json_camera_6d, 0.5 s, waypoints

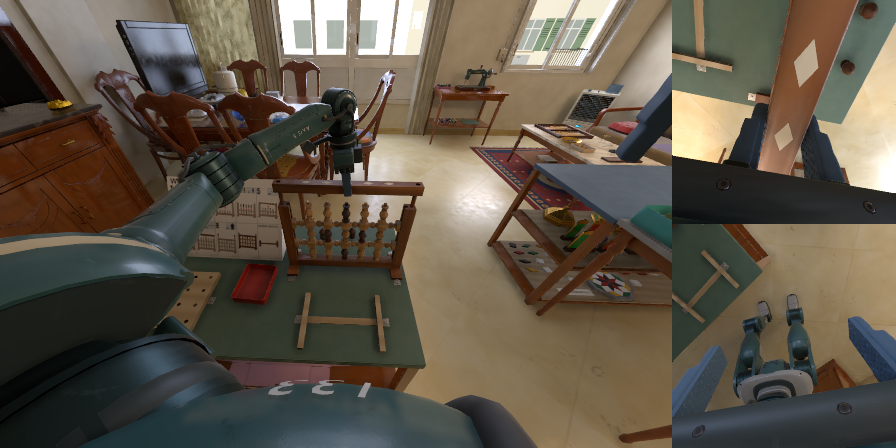R 305 -47 166, 0 76 65, 86 33 -39, 110. L 32 -99 616, 13 76 64, 4 -65 76, 30. Base. Head 31 41. Camera 662, 0 -76 -65
{"right": {"position": [0.305, -0.047, 0.166], "rotation": [0.515, -0.557, 0.651, 0.857, 0.335, -0.391], "gripper": 0.110}, "left": {"position": [0.032, -0.099, 0.616], "rotation": [-0.991, 0.068, 0.115, 0.044, -0.646, 0.762], "gripper": 0.030}, "base": [0.000, 0.000, 0.000], "head": [0.541, 0.707]}

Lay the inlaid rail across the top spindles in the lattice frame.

{"right": {"position": [0.306, -0.046, 0.165], "rotation": [0.515, -0.557, 0.651, 0.857, 0.335, -0.391], "gripper": 0.110}, "left": {"position": [0.033, -0.089, 0.624], "rotation": [-0.991, 0.067, 0.116, 0.045, -0.647, 0.761], "gripper": 0.010}, "base": [0.000, 0.000, 0.000], "head": [0.540, 0.707]}
